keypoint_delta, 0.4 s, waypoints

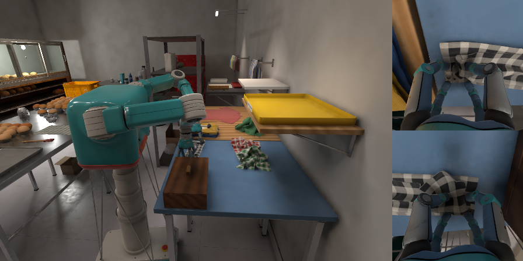R -62 553 956, 0 100 0, -85 0 -53, 43, tips 0 -28 123, 28 0 123, 0 28 123, -28 0 123. L -14 552 1180, -1 100 0, 62 0 -78, 44, tips 0 29 123, 29 0 123, 0 -29 123, -29 0 123. Base. Camera 567, -1 38 93, 100 2 0

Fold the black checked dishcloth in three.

R501502497502500501494499496t500500500i501500500m500500500r499500500 L500502503505501498499501505t500500500i500500500m500500500r499500500 B500500499
